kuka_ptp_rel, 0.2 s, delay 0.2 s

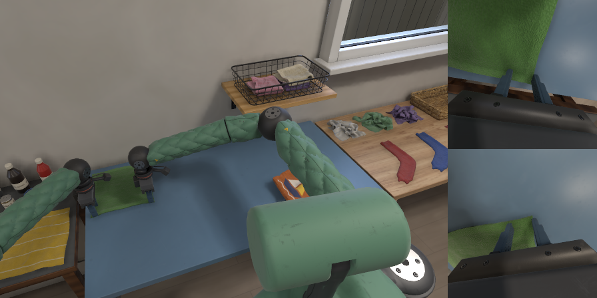R joints 98 6 -108 82 -80 74 -12, 792 196 801, 0 0 -100, -100 9 0, 39. L joints 93 58 -101 96 90 -81 -57, 812 412 801, 0 0 -100, -100 8 0, 41. Torso joints 535. Base. Camera -73 221 1714, 71 -29 -64, -39 -92 -1

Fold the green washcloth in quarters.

R: PTP_REL {A1 -0.19, A2 -0.09, A3 -0.09, A4 -0.10, A5 -0.12, A6 -0.12, A7 0.01}
L: PTP_REL {A1 -0.18, A2 0.06, A3 0.02, A4 0.06, A5 -0.30, A6 0.46, A7 0.05}
L: GRIP(37.6)
